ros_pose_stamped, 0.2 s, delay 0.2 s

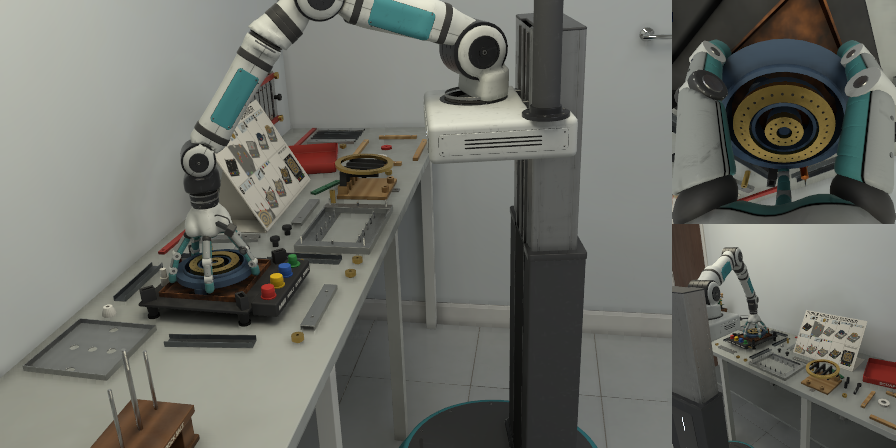R 636 178 69, 0 0 -100, 98 -20 0, 158, tips 0 -93 144, 88 -28 144, 54 74 145, -54 74 145, -88 -28 145. Base. Camera 202 1596 735, 11 -92 -37, -99 -8 -8
pose: {position: {x: 0.6363, y: 0.1777, z: 0.0688}, orientation: {x: 0.774, y: 0.633, z: 0.000, w: 0.000}}
gripper: {position: 0.1581}
thumb: {thumb_x: 0.0000, thumb_y: -0.0930, thumb_z: 0.1443}
index: {index_x: 0.0885, index_y: -0.0282, index_z: 0.1443}
middle: {middle_x: 0.0542, middle_y: 0.0744, middle_z: 0.1448}
ring: {ring_x: -0.0543, ring_y: 0.0741, ring_z: 0.1450}
little: {little_x: -0.0877, little_y: -0.0281, little_z: 0.1446}
base: {forward: 0.0000, left: 0.0000, turn_left: 0.000}

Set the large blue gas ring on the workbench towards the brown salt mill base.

pose: {position: {x: 0.6363, y: 0.1782, z: 0.0691}, orientation: {x: 0.774, y: 0.633, z: 0.000, w: 0.000}}
gripper: {position: 0.1489}
thumb: {thumb_x: 0.0000, thumb_y: -0.0485, thumb_z: 0.1503}
index: {index_x: 0.0208, index_y: -0.0068, index_z: 0.1460}
middle: {middle_x: 0.0143, middle_y: 0.0196, middle_z: 0.1464}
ring: {ring_x: -0.0145, ring_y: 0.0201, ring_z: 0.1467}
little: {little_x: -0.0210, little_y: -0.0065, little_z: 0.1461}
